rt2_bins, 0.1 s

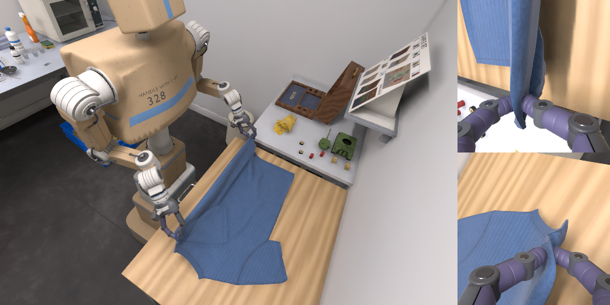R 368 -310 946, 66 -23 -72, -72 -46 -52, 1, tips 0 5 143, 0 22 146. L 347 312 931, 58 0 -82, -82 0 -58, 0, tips 0 -5 142, 0 -22 145. Base. Camera 616 -546 1795, -27 61 -75, 86 50 10

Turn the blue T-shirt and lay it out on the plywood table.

0 121 128 122 128 132 128 255 128 128 128 128 128 128 121 128 122 128 131 128 255 128 128 128 128 128 128 128 128 128
